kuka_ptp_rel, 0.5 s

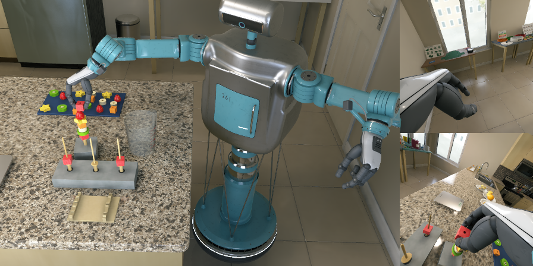R joints 99 45 -65 88 49 -107 93, 609 -345 242, 23 13 -96, 49 -87 0, 21, tips 15 26 125, 21 61 126, 4 63 125. L joints 84 95 -44 104 84 -78 63, 456 509 291, 34 -37 -87, -73 -68 0, 14, tips 15 -27 124, 15 -67 125, 7 -44 74. Torso joints 299. Base. Camera 1266 604 991, -65 -44 -62, -59 81 4

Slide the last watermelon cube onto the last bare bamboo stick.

R: PTP_REL {A1 0.46, A2 -14.36, A3 -3.58, A4 -12.05, A5 -2.29, A6 5.99, A7 -0.99}
R: GRIP(6.4)
L: PTP_REL {A1 0.02, A2 -0.05, A3 0.06, A4 0.03, A5 -0.04, A6 -0.09, A7 0.05}
L: GRIP(14.4)
